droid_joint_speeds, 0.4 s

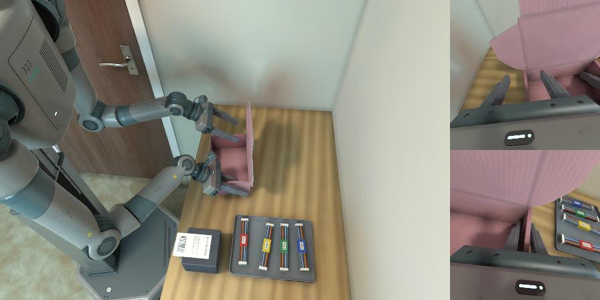R joints 7 6 -45 90 -37 -62 59, 595 -59 807, 79 -11 -60, -8 -99 9, 24. L joints -6 1 -8 112 -1 -51 2, 592 168 890, 81 -10 -58, -12 -99 0, 84. Torso joints 897. Base. Camera 513 -639 1794, 3 62 -78, 99 -11 -5

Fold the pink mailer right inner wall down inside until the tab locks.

[-0.01, 0.00, 0.00, 0.01, 0.00, 0.00, 0.00, 0.81, 0.36, 0.53, -0.07, -0.03, 0.89, -0.48, -0.30, 0.35, 0.000, 0.000, 0.000, 0.000]
